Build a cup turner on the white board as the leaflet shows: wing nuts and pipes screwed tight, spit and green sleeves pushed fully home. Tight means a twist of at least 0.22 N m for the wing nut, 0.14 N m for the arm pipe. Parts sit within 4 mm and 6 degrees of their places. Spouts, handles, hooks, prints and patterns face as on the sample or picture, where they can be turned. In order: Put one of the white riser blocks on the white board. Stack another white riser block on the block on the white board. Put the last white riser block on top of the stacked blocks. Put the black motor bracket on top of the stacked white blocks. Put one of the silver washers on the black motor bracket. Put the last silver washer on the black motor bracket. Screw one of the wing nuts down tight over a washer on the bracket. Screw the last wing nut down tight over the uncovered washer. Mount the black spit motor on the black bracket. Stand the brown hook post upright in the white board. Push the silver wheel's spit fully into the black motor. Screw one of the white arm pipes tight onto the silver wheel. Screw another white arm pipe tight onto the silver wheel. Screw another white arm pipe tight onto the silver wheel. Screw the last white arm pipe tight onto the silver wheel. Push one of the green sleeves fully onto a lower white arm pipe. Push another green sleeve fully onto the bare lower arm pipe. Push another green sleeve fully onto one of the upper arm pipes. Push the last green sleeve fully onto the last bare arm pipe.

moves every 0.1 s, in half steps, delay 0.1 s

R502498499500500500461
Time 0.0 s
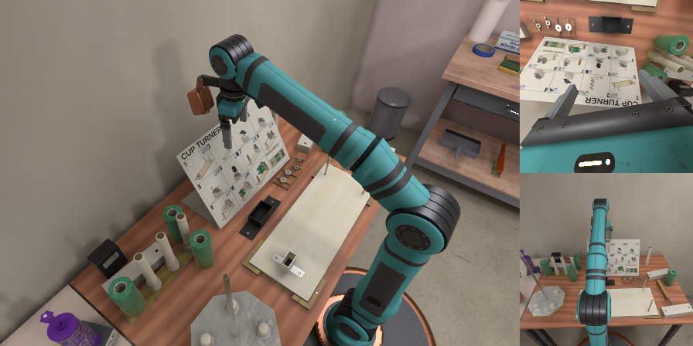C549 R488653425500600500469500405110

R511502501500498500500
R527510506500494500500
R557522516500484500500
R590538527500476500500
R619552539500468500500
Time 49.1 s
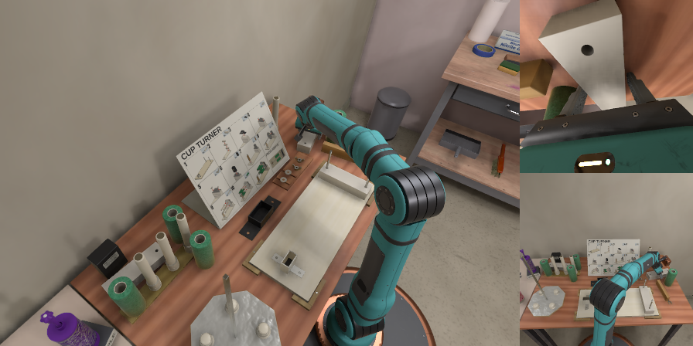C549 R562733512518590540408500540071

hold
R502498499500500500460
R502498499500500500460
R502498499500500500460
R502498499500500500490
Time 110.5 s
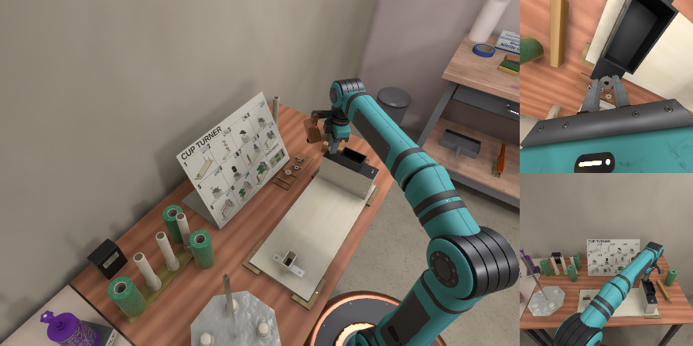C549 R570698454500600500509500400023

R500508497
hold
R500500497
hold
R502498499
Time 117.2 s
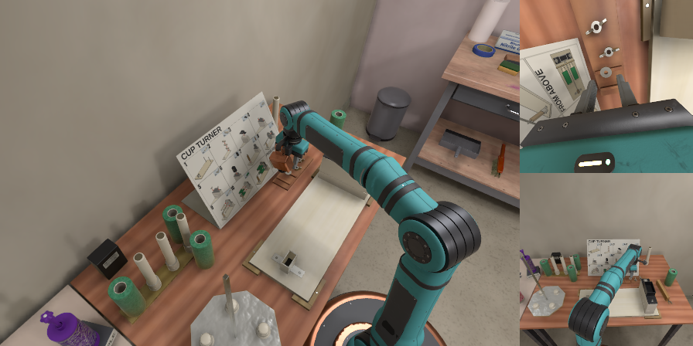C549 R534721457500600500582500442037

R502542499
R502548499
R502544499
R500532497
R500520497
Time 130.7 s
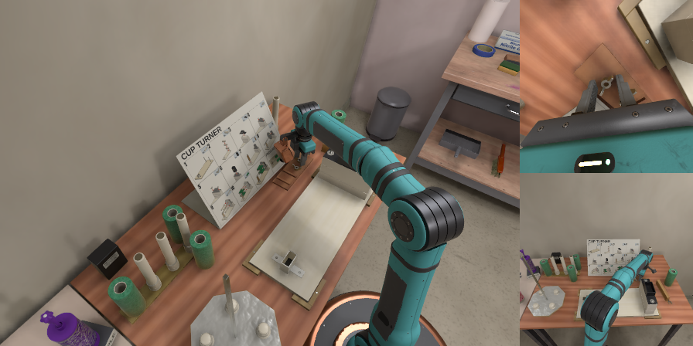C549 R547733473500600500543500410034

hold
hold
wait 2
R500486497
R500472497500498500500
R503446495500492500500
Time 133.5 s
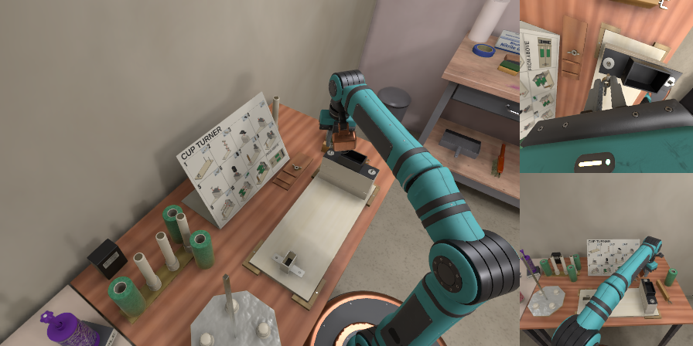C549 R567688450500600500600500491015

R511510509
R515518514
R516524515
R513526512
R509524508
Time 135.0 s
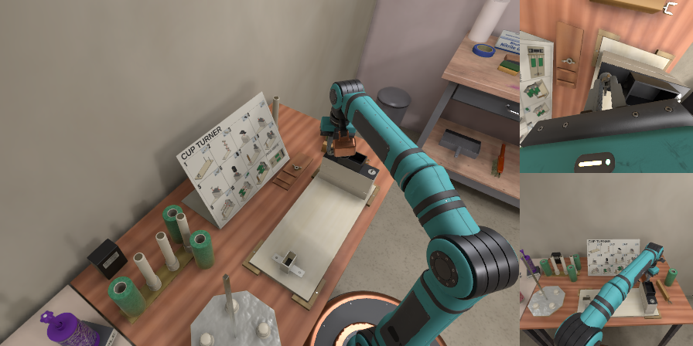C549 R570699454500600500600500491016

hold
R502502499
R502504499
hold
R502504499500508500500
R502504499500546500500
R502504499500590500500
R502504499500624500500
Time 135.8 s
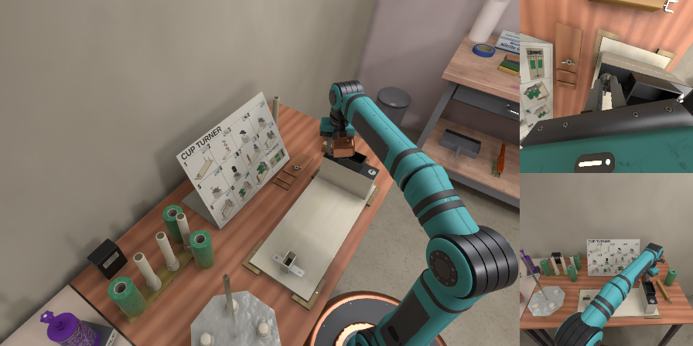C549 R570699454500600500599500489015

R502504499500640500500
R500504500500646500500
R500504500500648500500
R500504500500648500500
R500504500501650502500
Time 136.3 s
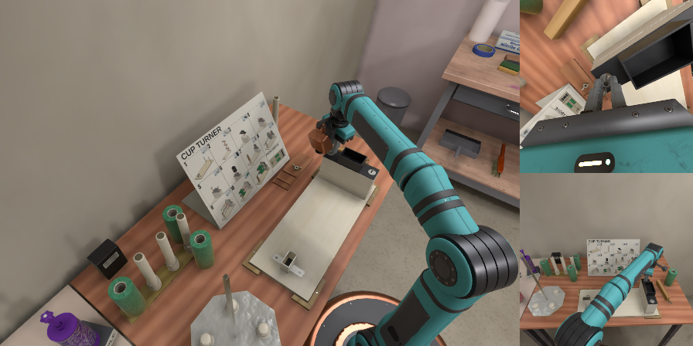C549 R570699454500600499549499413015

R500504500503650500500
R500504500503650500500
R500504500502648499500
R500504500502648499500
R500504500502648499500
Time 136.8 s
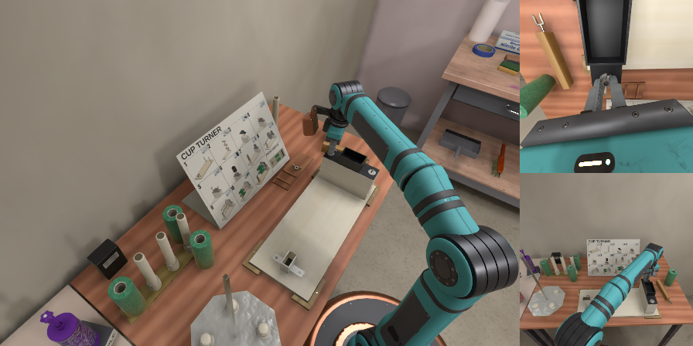C549 R570699454500600500451500413015

R501504502503650500500
R501504502503650500500
R503504500503650500500
R503504500502648499500
R503504500502648499500
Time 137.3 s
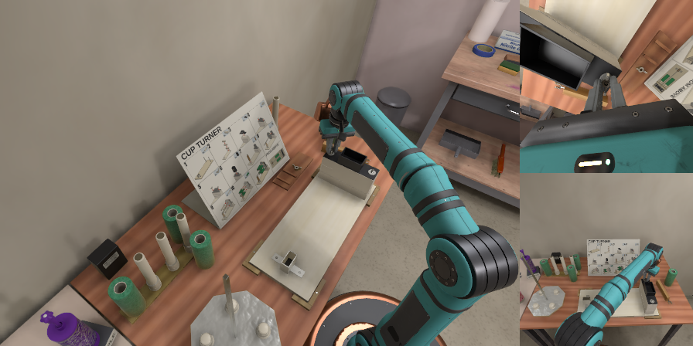C549 R570699454500600500400500496015

R502504499500648500500
R502504499500650500500
R502504499500650500500
R502502499502650499500
R502502499502650499500
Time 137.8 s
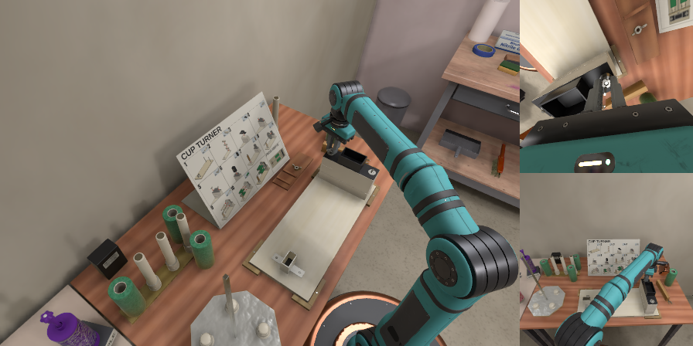C549 R570699454500600500444500583015

R502502499500648500500
R502502499500648500500
R502502499500648500500
R502502499500650500500
R502502499500642500500
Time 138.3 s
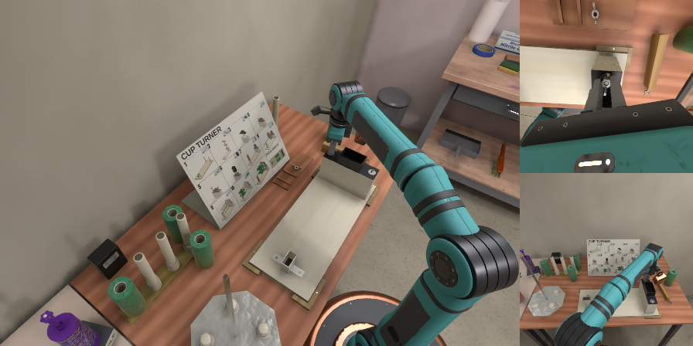C549 R570700454500600500541500591015

R502502499500604500500
R502502499500560500529
hold
hold
hold
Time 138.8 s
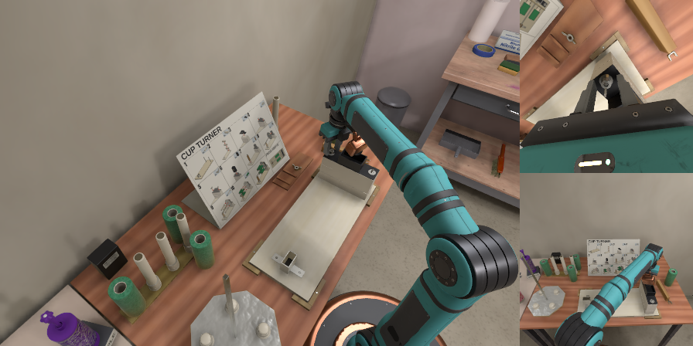C549 R570700454500600500588500547044

R502496496500492500500
R500496497500454500500
R500496497500410500500
R502496499500374500500
R502496499500356500500
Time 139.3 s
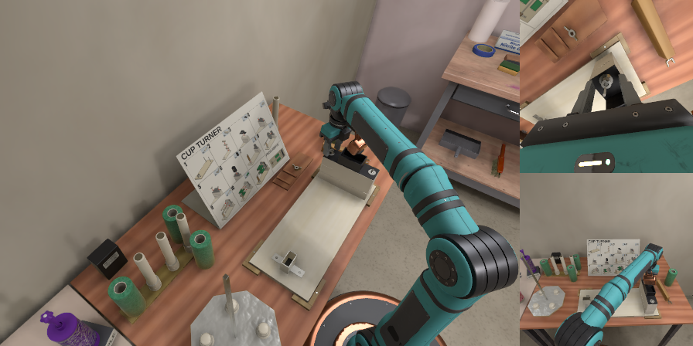C549 R570700454500600500578500563044

R502496499500352500500
R500496497500350500500
R500496497500350500500
R500498497501348502500
R502498499501348502500
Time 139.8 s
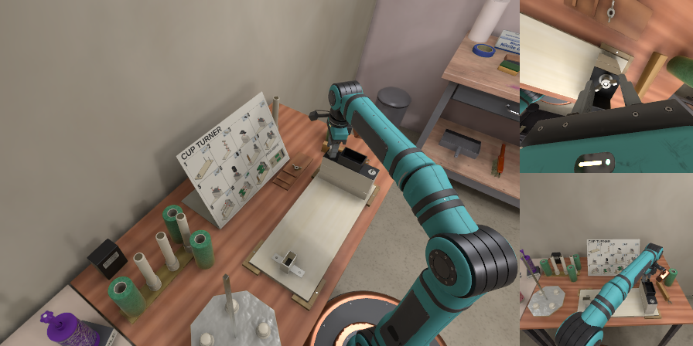C549 R570700454500600499489501599044

R503498497501350502500
R503496497500350500500
R502496496500350500500
R500496497500350500500
R500498497501350502500
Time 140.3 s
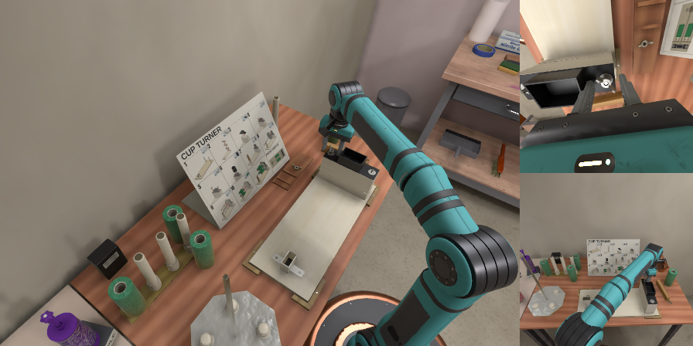C549 R570700454501600500408501540044

R502498499501350502500
R502498499501348502500
R502498499500348500500
R500498497500348500500
R502496496500350500500
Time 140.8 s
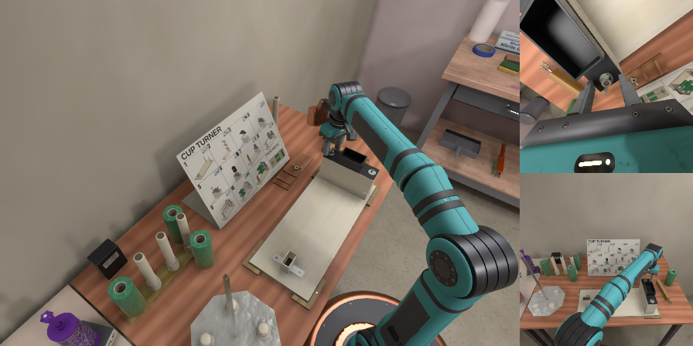C549 R570700454500600500419500441044

R502496496500350500500
R503496497500350500500
R502498499498350501500
R502498499498350501500
R502498499500350500500
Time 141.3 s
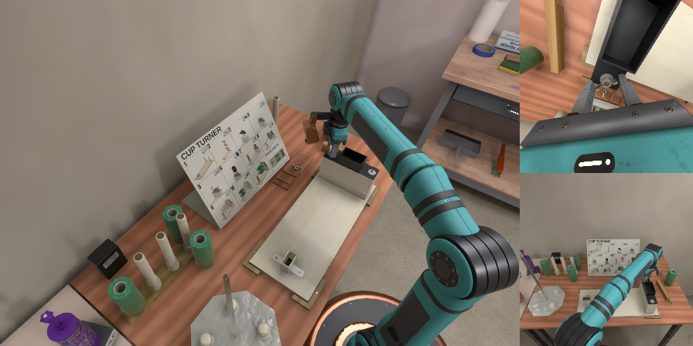C549 R570700454500600501499501400044

R500498497500350500500
R500496497500350500500
R500498497500348500500
R502498499500356500500
R503498497500396500500
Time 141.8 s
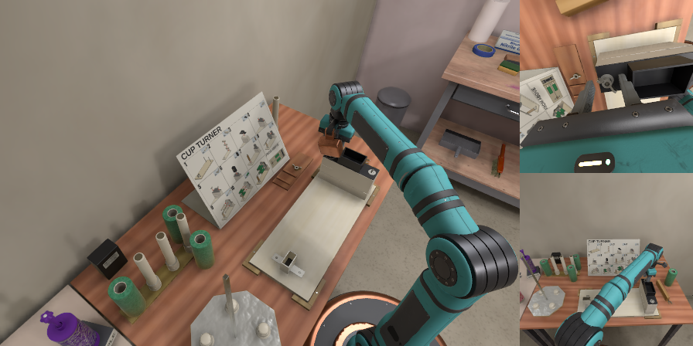C549 R570700454500600500591500458044

R503496497500440500500
hold
R500496497
hold
hold
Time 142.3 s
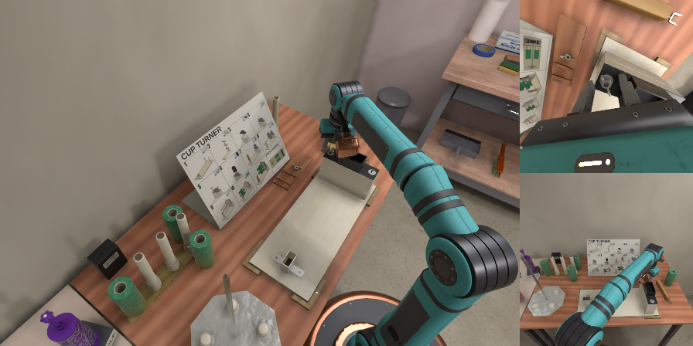C549 R570700454500600499600500503044

R502498499500502500460
R502498499500500500460
R503498497500500500466
hold
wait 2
R500498497500526500500
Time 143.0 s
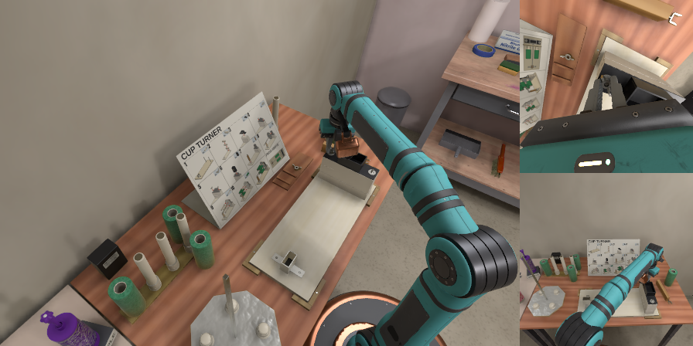C549 R570700454500600499600500503016

R500498497502570499500
R500498497502612499500
R500498497500636500500
R500498497500646500500
R500498497501650502500
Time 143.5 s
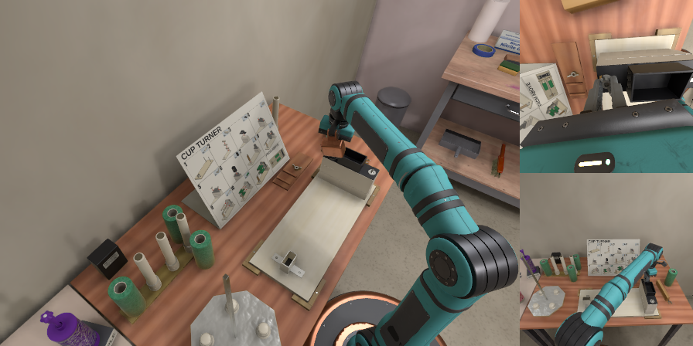C549 R570700454501600500585499448015

R500498497501650502500
R500498497501650502500
R499498498501650502500
R499498498501652502500
R499498498501652502500
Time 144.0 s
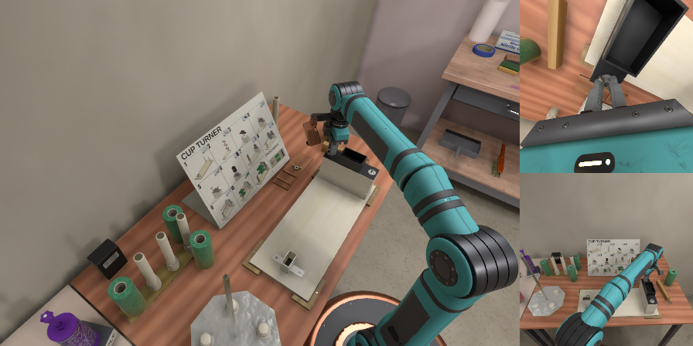C549 R570700454501600500509499400015

R499498498501652502500
R500498500501650502500
R500498500503650500500
R500498500502650499500
R500498500502650499500
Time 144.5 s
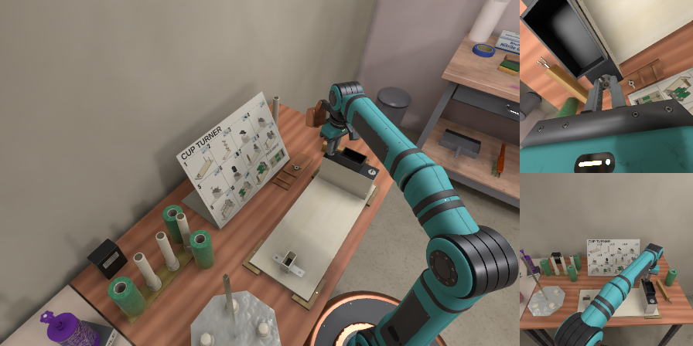C549 R570700454500600499413500451015

R500498500500652500500
R500498500503652500500
R500498500502652499500
R500498500502650499500
R500498500502650499500
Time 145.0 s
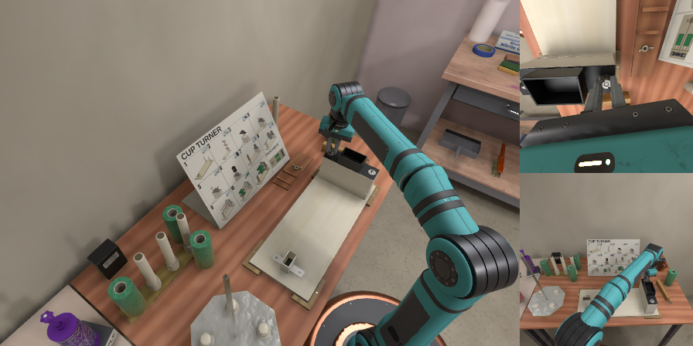C549 R570700454500600500414500551015

R502498499502650499500
R502498499500652500500
R502498499500652500500
R502498499500652500500
R502498499500650500500
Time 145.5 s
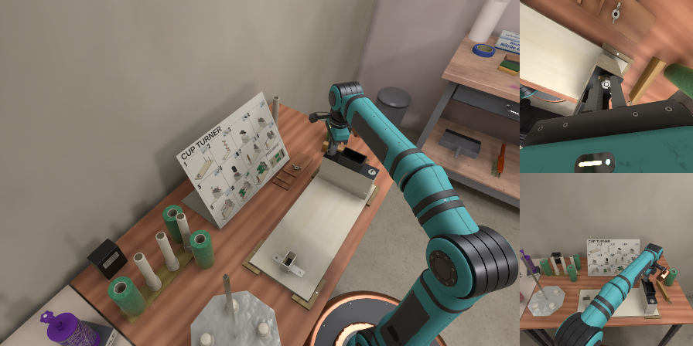C549 R570700454500600500500500600015

R502498499500650500500
R502498499500650500500
R502498499500626500500
R502498499500582500500
R502498499500540500529
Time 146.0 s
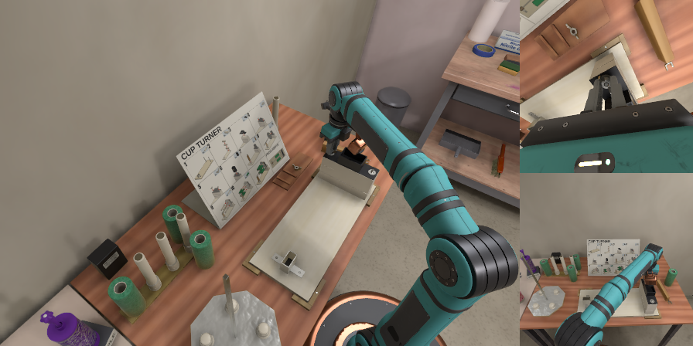C549 R570700454500600500583500556015

hold
hold
hold
R502496496500474500500
R502496496500430500500
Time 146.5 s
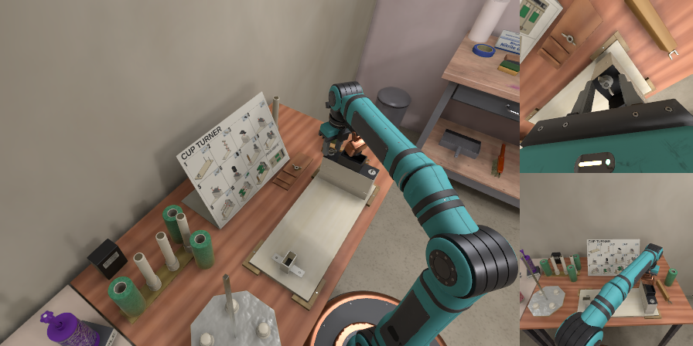C549 R570700454500600500589500546044

R502496496500388500500
R500498497500364500500
R502498499500354500500
R502498499500350500500
R502496499501348502500
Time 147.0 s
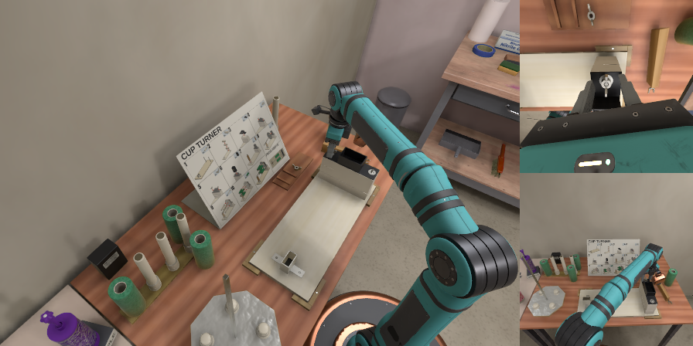C549 R570700454500600499540500592044

R500496497501348502500
R500496497501350502500
R502498496501350502500
R503498497500350500500
R503498497500350500500
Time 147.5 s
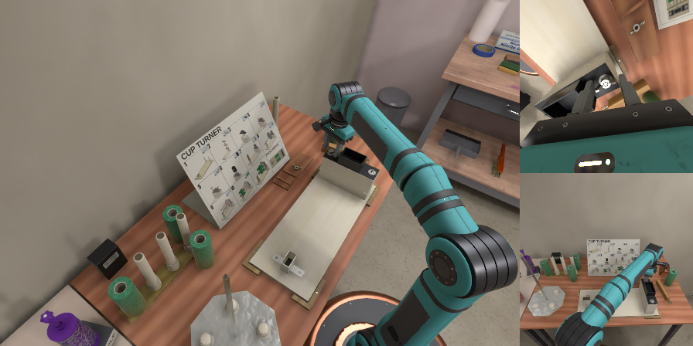C549 R570700454500600500433500574044

R502498499501350502500
R500498497501350502500
R500496497501350502500
R502496496501348502500
R502496499500348500500
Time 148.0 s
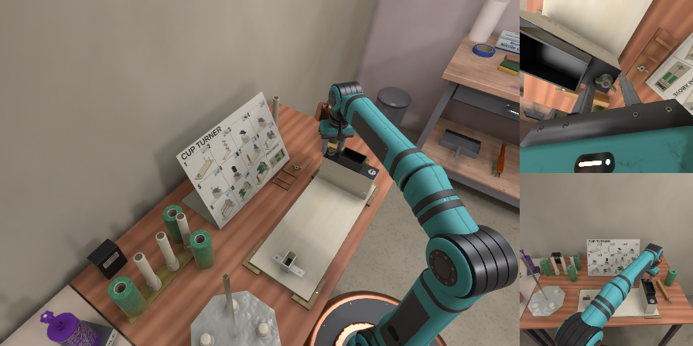C549 R570700454500600500402500479044

R503498497500350500500
R502498499500350500500
R500498497500350500500
R500496497500350500500
R500498497500350500500
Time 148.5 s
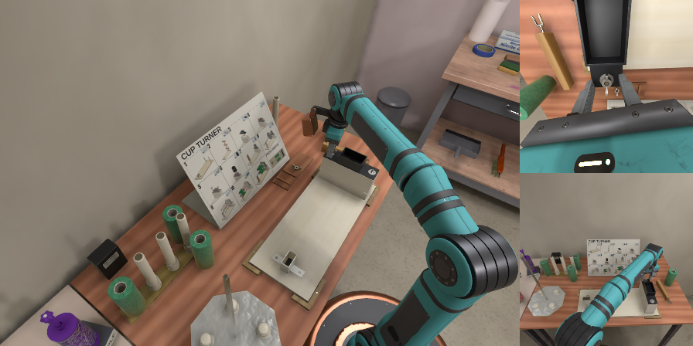C549 R570700454500600500469500405044

R503498497498350501500
R503498497498348501500
R503496497500348500500
R500496497500348500500
R500496497500350500500
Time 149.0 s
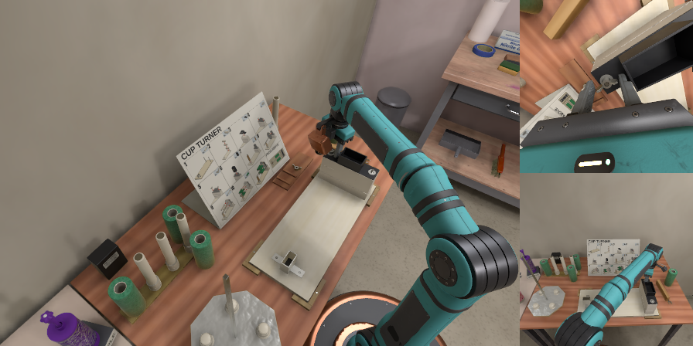C549 R570700454500600500566500425044

R500498497500350500500
R502498499500374500500
R502498499500418500500
hold
hold
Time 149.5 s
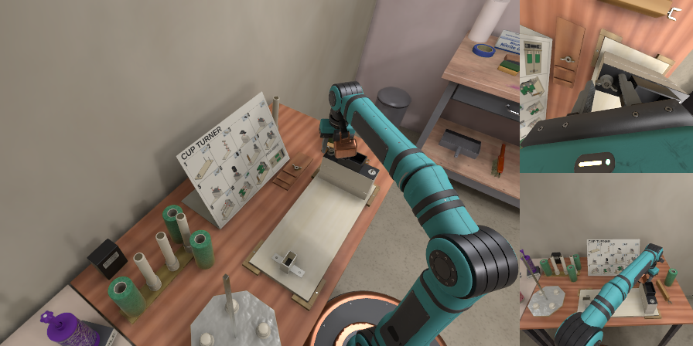C549 R570700454500600500600500500044

hold
hold
R502496496500500500460
R502496496500500500460
R502498496500500500464
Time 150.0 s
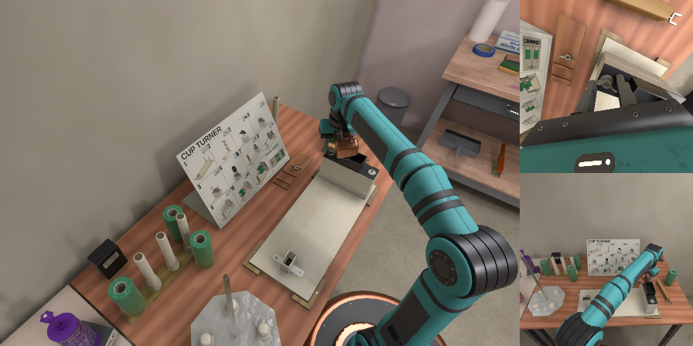C549 R570700454500600500600500503026

R502498499
R502498499500508500500
R502498499500546500500
R502498496500592500500
R502498496500628500500
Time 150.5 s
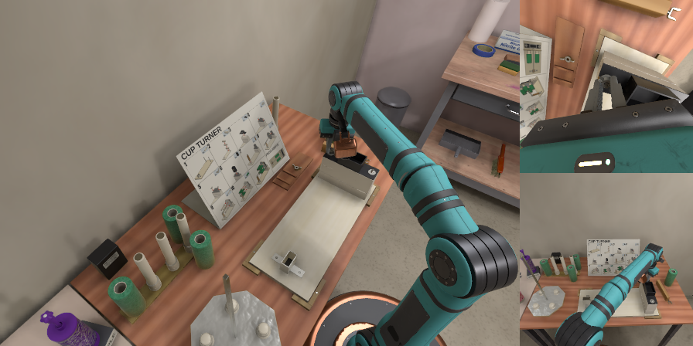C549 R570700454500600500600500492015

R502498496500644500500
R500498497500648500500
R500498497500650500500
R500498497500650500500
R500498497503650500500
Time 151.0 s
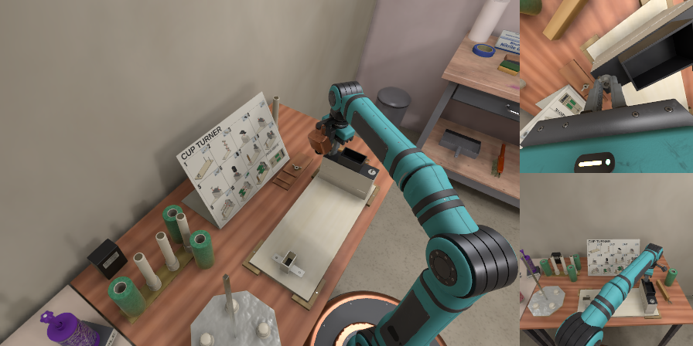C549 R570700454500600499548499412015

R502498499503650500500
R502498499503652500500
R502498499501652502500
R502498499500652500500
R502498499500650500500
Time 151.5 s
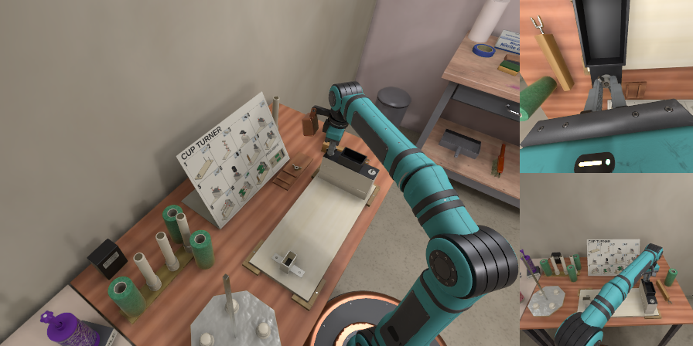C549 R570700454500600500449500414015

R502498499500650500500
R502498499502650499500
R502498499502650499500
R502498499502652499500
R502498499502652499500
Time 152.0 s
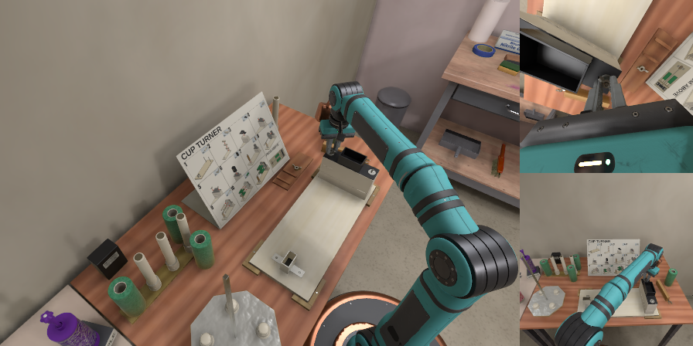C549 R570700454500600499400500490015

R502498499502652499500
R502498499502650499500
R502498499500650500500
R502498499500650500500
R502498499499650498500
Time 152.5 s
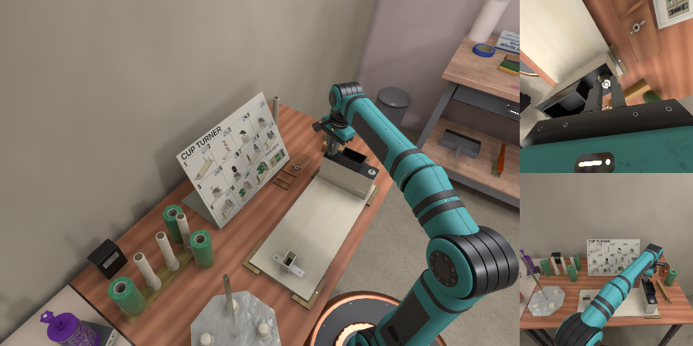C549 R570700454499600500450500587015

R502498499499650498500
R502498499499652498500
R503498497500652500500
R503498497500652500500
R503498497500642500500
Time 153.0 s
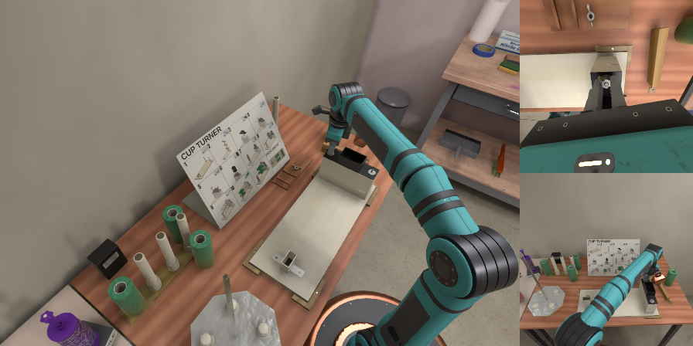C549 R570700454500600500550500587015

R503498497500604500500
R503498497500560500529
hold
hold
hold
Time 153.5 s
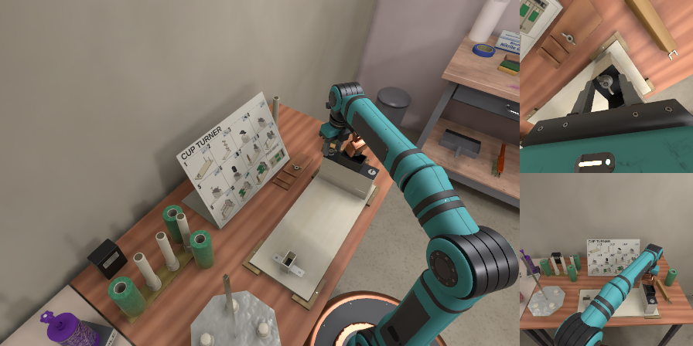C549 R570700454500600500589500546044

R500496497500492500500
R500496497500454500500
R500498497500408500500
R500498497500372500500
R502498499500356500500
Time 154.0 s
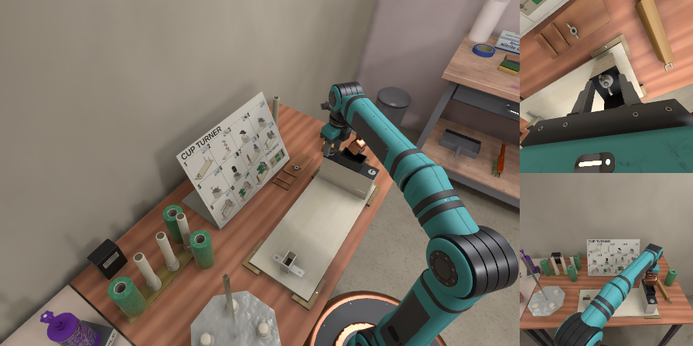C549 R570700454500600500572500569044

R502496499500352500500
R502496499500350500500
R502498496500350500500
R502498496501350502500
R502498496501350502500
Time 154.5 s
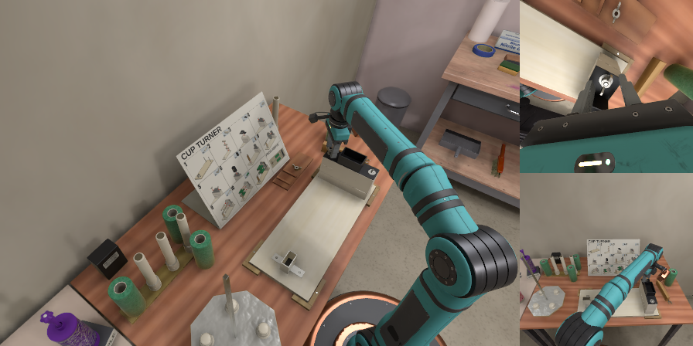C549 R570700454500600499478501598044

R502496499501350502500
R502496499501350502500
R502498499500350500500
R500498497500350500500
R502498496501350502500
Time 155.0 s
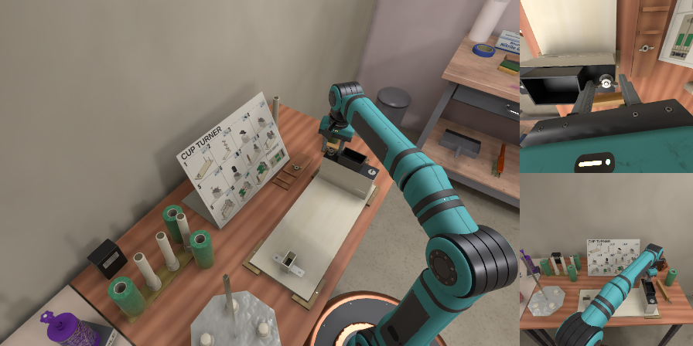C549 R570700454500600499405500531044

R500496497501350502500
R503496497501350502500
R502496499500350500500
R502498499500350500500
R500498497500360500500
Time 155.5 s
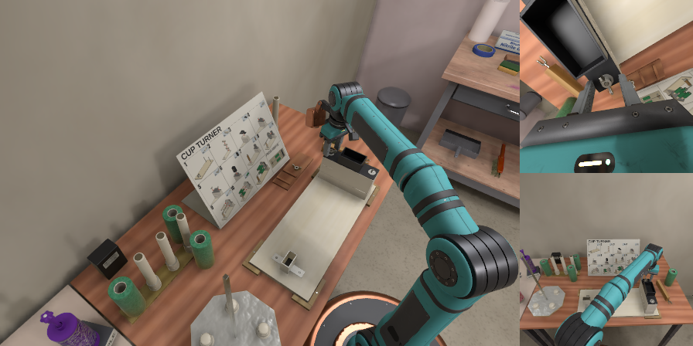C549 R570700454500600500425500434044

R502498496500400500500
R502498496500444500500
hold
hold
hold
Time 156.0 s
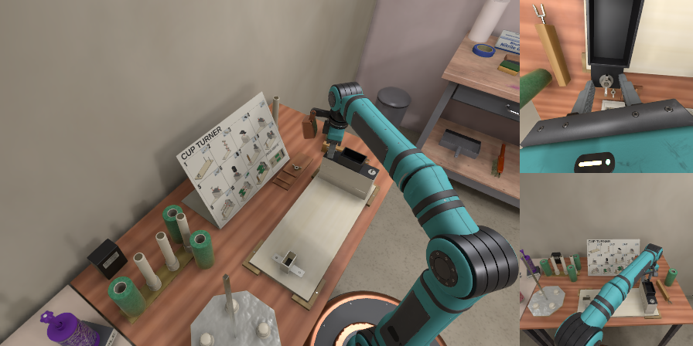C549 R570701454501600500470500405044

R502496499500500500460
R502496499500500500460
R502496499500500500460
R500498497501500502477
hold
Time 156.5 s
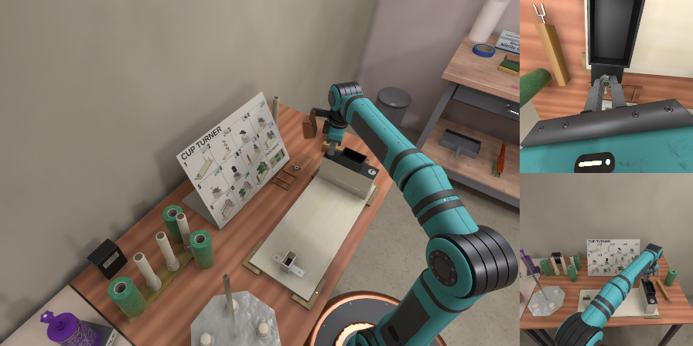C549 R570700454501600500471500404015

R502498499501530502500
R502496499500574500500
R502496499500616500500
R502496499500638500500
R502496499500646500500
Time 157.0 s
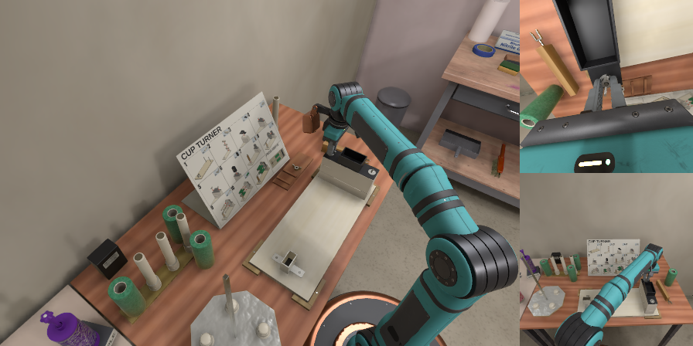C549 R570700454500600500443500418015

R502496499500650500500
R502496499500650500500
R502496499502650499500
R502496499502650499500
R502496499502650499500
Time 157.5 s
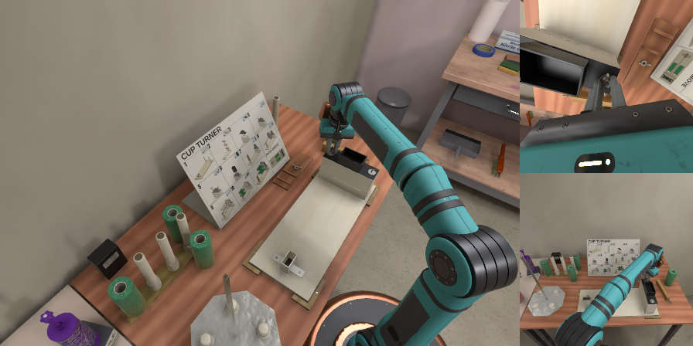C549 R570701454500600499401500516015

R502496499502650499500
R502496499502650499500
R502496499502652499500
R502496499500652500500
R502496499500652500500
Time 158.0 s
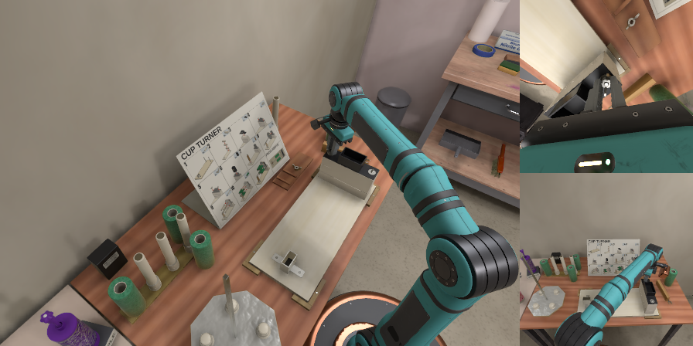C549 R570701454500600500464500593015

R502496499500650500500
R502496499500650500500
R502496499500650500500
R502496499500648500500
R502496499500618500500
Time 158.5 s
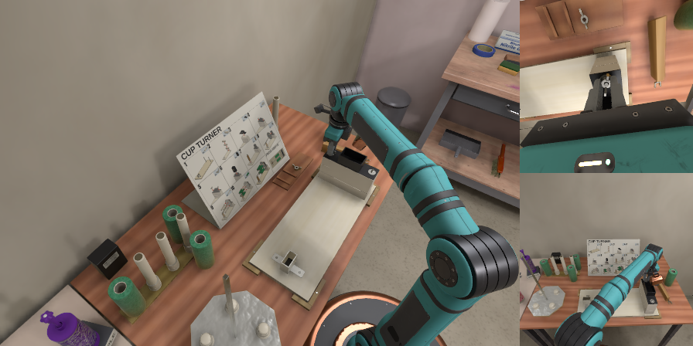C549 R570701454500600500562500579015

R502496499500572500529
hold
R502498499500510500500
hold
R502498496
